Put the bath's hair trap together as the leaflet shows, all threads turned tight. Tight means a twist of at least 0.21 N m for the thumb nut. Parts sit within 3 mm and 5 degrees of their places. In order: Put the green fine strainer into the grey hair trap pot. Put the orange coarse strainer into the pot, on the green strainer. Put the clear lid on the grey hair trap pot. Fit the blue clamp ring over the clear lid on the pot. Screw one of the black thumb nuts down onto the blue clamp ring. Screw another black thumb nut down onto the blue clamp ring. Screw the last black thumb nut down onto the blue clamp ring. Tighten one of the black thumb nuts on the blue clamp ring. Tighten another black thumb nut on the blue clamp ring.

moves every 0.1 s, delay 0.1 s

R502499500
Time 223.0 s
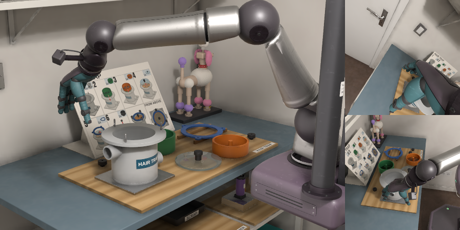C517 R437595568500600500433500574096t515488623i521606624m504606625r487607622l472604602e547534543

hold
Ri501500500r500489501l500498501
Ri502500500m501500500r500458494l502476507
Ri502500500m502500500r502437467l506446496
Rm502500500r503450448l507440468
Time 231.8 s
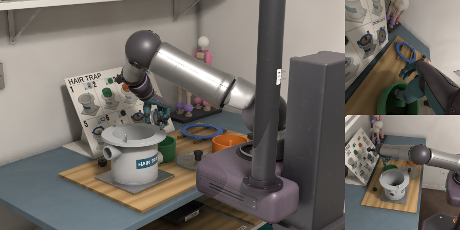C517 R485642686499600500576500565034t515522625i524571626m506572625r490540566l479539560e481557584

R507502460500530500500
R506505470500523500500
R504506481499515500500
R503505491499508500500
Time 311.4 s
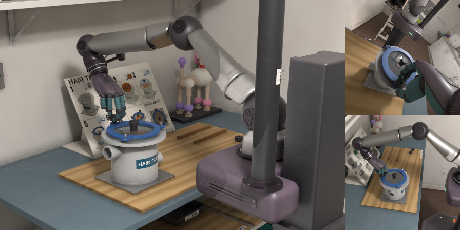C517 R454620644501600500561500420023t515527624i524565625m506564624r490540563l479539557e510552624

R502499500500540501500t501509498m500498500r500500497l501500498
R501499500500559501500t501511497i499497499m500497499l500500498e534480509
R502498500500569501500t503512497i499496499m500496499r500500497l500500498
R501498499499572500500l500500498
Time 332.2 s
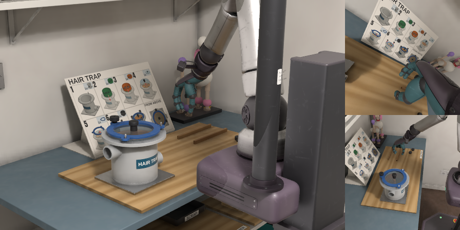C517 R515626684500600499438501578042t515518625i524575625m507575625r490540566l479539560e552515602

R559530536501494501500
R559530536501494501500e534527540
R559530535501494500500e532529538
R558530535500494500500
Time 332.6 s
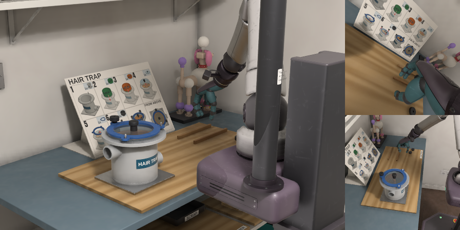C517 R534636696500600499433500574042t515518625i524575625m507575625r490540566l479539560e563523615

R558530535500494500500
R558530535500494500500
R554530533500494500500
R549530529501495500500
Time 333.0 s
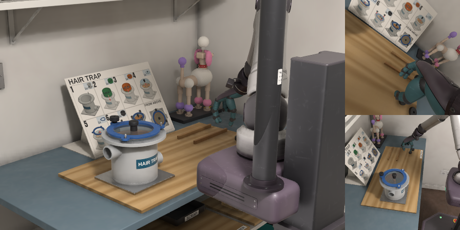C517 R552646707500600499428501569042t515518625i524575625m507575625r490540566l479539560e572534626

R536526522501496500500
R524521514
R512513507
R505506502
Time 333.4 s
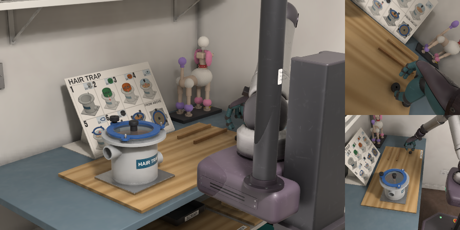C517 R561654714500600499425500567042t515518625i524575625m507575625r490540566l479539560e578543632

hold
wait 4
R499499498
hold
hold
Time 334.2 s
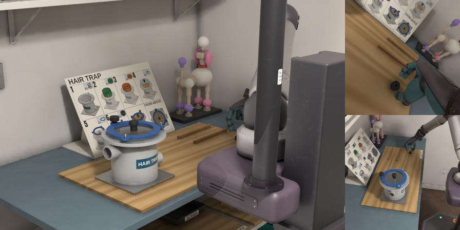C517 R562654714500600500426500567042t515518625i524575625m507575625r490540566l479539560e578544633

R499498498
hold
hold
hold
R500504499
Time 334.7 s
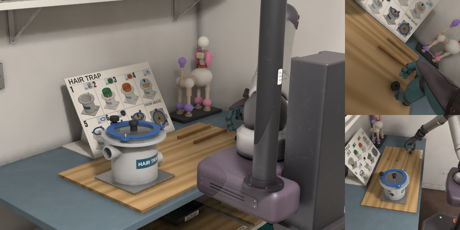C517 R562654714500600500426500567042t515518625i524575625m507575625r490540566l479539560e578544633

R501509499
R501516499
R501519499
R501517498
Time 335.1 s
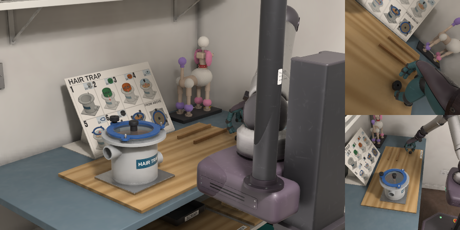C517 R562658714500600500425500567042t515518625i524575625m507575625r490540566l479539560e579546634

R501513498
hold
hold
hold
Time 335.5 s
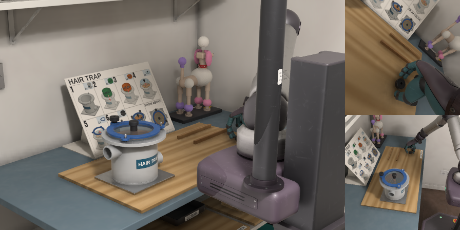C517 R562662714500600500426500567042t515518625i524575625m507575625r490540566l479539560e581548635

hold
Rt500505500i500496500m500496500
hold
Rt500505500i500496500m500496500
Rt500505500i500496500m500496500
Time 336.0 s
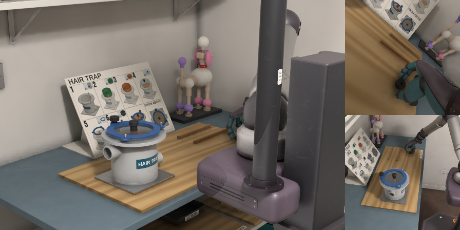C517 R562662714500600500426500567033t515523625i524571625m507571625r490540566l479539560e581548635

Rt500504500i500496500m500496500
Rt500505500i500496500m500496500
Rt500505500i500496500m500496500
Rt499500500i500496500m500495500
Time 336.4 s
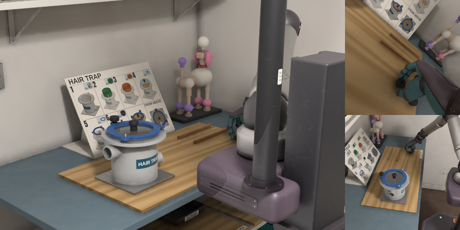C517 R562662714500600500426500567025t515527625i524567625m507567625r490540566l479539560e581548635

Rt500503499i500499500m500499500l500500499
Rt501509498i499498499m500498499r500501498l500501498
Rt501514496i499497499m500497498r500500497l501500497
Ri499496499r500500497l501500497
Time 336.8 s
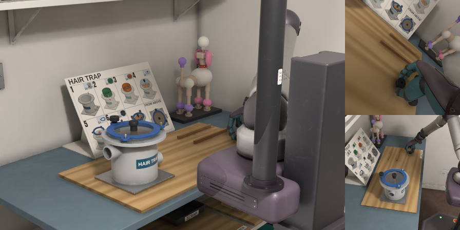C517 R562662714500600500426500567023t515529624i523567625m507567625r490540564l479539558e581548635

R500498499i499494499m499494498r500500497l501500497
R500494499i499493498r500500497
R500487499500499500500t501510498r500500497l500500498
R500474499500495500500r500501497l500500498
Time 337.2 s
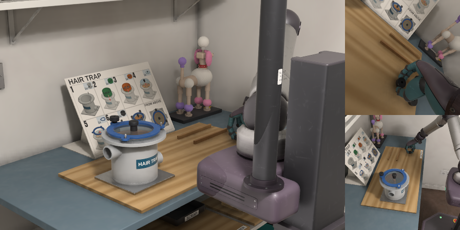C517 R562660714500600500425500567022t515529624i523566625m506566625r490540561l479539555e580548635

R500460499500491500500e490482491
R500447499500485500500t501512497i500495499r500501497l500501498
R500439498500481500500
R500435498500477500500
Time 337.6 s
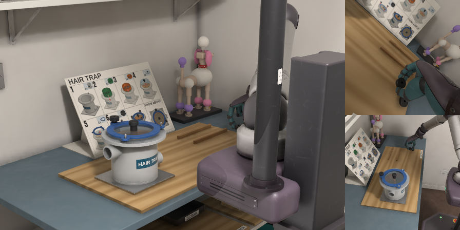C517 R562646714500600500417500556023t515529624i524566625m506566625r490541557l478540552e578542631

R500433498500475500500r500501499l500501499
R500432498500475500500
R499433498500475500500
R495440493500475500500r500501499l500501499
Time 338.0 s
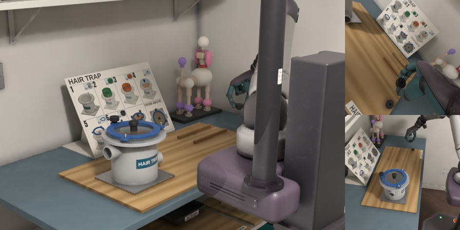C517 R562625714500600500405500532022t515529624i524566625m506566625r490542557l478541552e577538629

R489449486499475500500
R478464474499474500500
R469477464500475500500
R461489455500474500500
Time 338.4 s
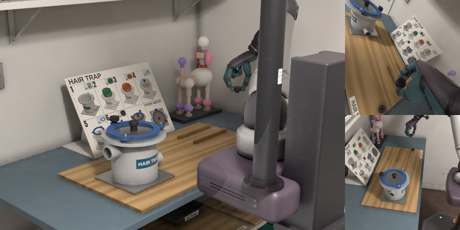C517 R556612708500600500400500504022t515529624i524566625m506566625r490542556l478542551e575535626

R457495451500475500500
R456498450500475500500
R455499449500475500500
R455500449499474500500e481483483
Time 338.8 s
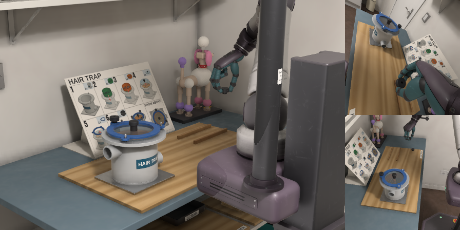C517 R543611693500600501403500477022t515529624i524566625m506566625r490542556l478542551e571528620

R455499448499474500500
R455500449499474500500
R455499449500475500500
R455499449500475500500
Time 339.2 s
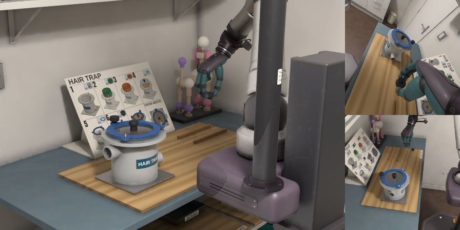C517 R528611677500600500413500450022t515529624i524566625m506566625r490542556l478542551e565523615

R455499449500475500500
R455499449499475500500
R455499449499475500500
R455500449499475500500
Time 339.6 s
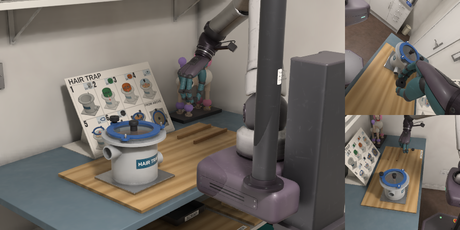C517 R514611661501600500430500428022t515529624i524566625m506566625r490542556l478542551e560520611

R455499449500475501500
R456499449500475501500
R456499449500475501500
R456500450500475500500
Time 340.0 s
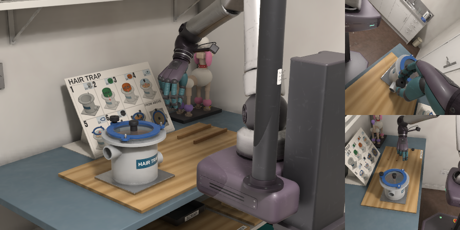C517 R499611645500600500453500412022t515529624i524566625m506566625r490542556l478542551e554518608

R455499450500474500500
R456499450500474500500
R456499449500475500500
R456500449500475500500
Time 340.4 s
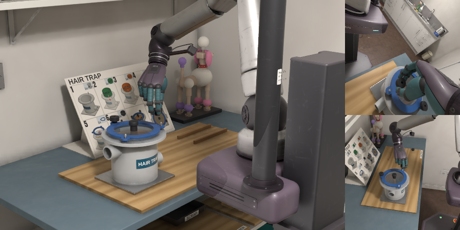C517 R485611629500600501480501402022t515529624i524566625m506566625r490542556l478542551e547519608

R456500450499475500500
R458501452499476501500
R462502456499478501500
R471503466500483501500
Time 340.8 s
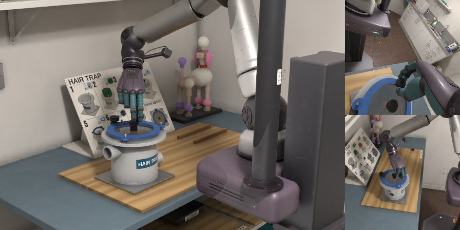C517 R471611614500600500506500400022t515529624i524566625m506566625r490542556l478542551e537522609

R481503476500489500500t500511497i499494498m501495498
R490503487500494500500
hold
hold
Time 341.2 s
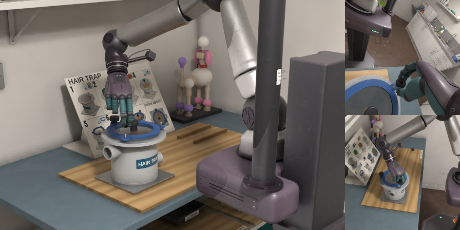C517 R465612608500600500516500401022t514528624i524566625m507566625r490542556l478542551e533523610

hold
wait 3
R503500501t502512497i499495499
hold
hold
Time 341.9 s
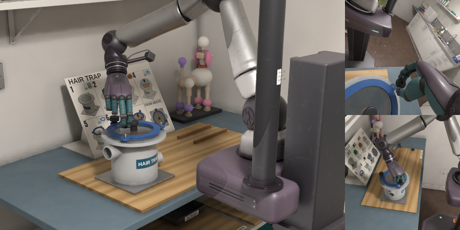C517 R466613608500600500517500401023t515528624i524566625m507566625r490542556l478542551e533524610

hold
hold
R501503502
R500507503
R500510504e494504502
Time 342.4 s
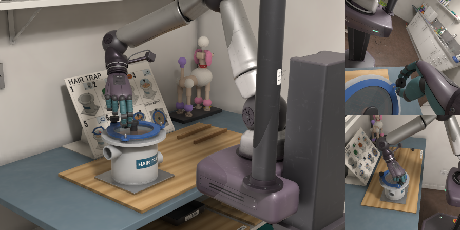C517 R466614608500600500516500401023t515528624i524566625m507566625r490542556l478542551e532524610

R500510502
R501509501
R501507500500498500500
R502505500500492500500
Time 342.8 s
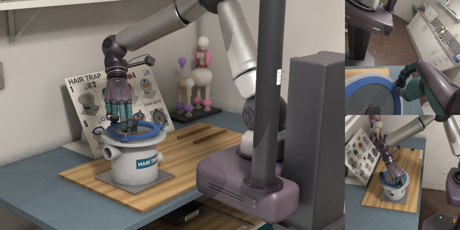C517 R465617609500600500517500401023t515528624i524566625m507566625r490542556l478542551e531525611

R501503500500485500500
R501502500500479501500
R501501500500476501500
R501501500500475500500
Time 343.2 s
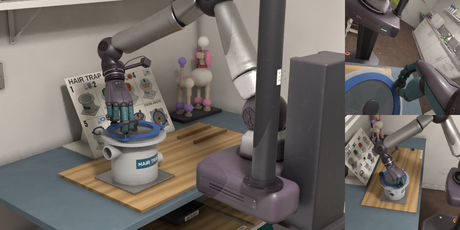C517 R465618609500600500535500406023t515528624i524566625m507566625r490542556l478542551e528527612

R502500501500475500500
R501500501501475500500
R501500501501475500500
R501500500501475500500
